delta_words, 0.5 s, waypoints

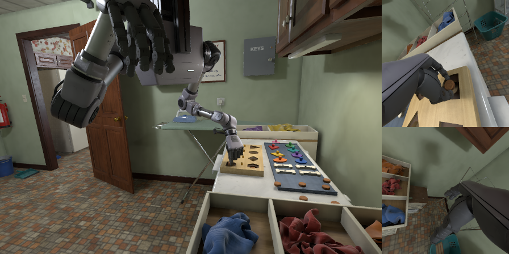R -77 -28 342, 0 100 0, 64 0 -76, 96, tips 15 -12 123, 26 105 124, 5 106 125, -16 106 122, -40 102 103. L 193 413 943, 1 100 -3, -8 3 100, 16, tips 14 -24 124, 22 -65 126, 5 -44 68, -12 -41 60, -27 -39 54. Base. Camera 460, -1 22 97, 100 5 0

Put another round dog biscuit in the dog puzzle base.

R right 0 L right 8 up 19 near 10 cw 2 open 15t501509500i501488499m500500505r500501504l500501504 B500500500
